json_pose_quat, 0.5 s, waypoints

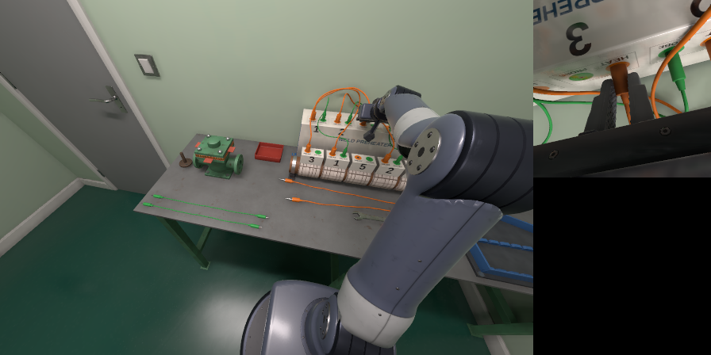R 702 -73 1097, 77 0 -64, 0 100 0, 16. Base. Head 12 48. Camera 18 170 1452, 65 14 -74, 21 -98 0
{"arm": {"position": [0.702, -0.073, 1.097], "rotation": [0.425, 0.000, 0.905, -0.002], "gripper": 0.016}, "base": [0.000, 0.000, 0.000], "head": [0.209, 0.838]}

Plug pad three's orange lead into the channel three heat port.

{"arm": {"position": [0.698, -0.074, 1.101], "rotation": [0.423, 0.002, 0.906, 0.003], "gripper": 0.027}, "base": [0.000, 0.000, 0.001]}
